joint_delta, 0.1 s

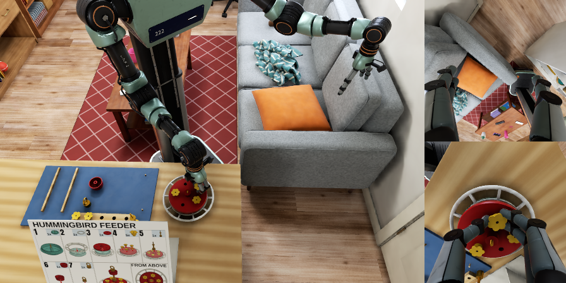R joints 10 -5 84 -5 -93 -7, 487 -212 65, 0 0 -100, 99 12 0, 14, tips 0 -15 145, 12 16 146, -12 16 146. L joints 45 30 58 22 -105 74, 599 488 273, 0 0 -100, 0 -100 0, 126, tips 0 75 145, 12 -74 147, -12 -74 147. Torso joints 932. Base. Camera 981 -487 1111, -48 35 -80, 61 79 -3

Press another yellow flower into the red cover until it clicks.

R500500500500501500497t500502499i500498500m500498499 B500500500
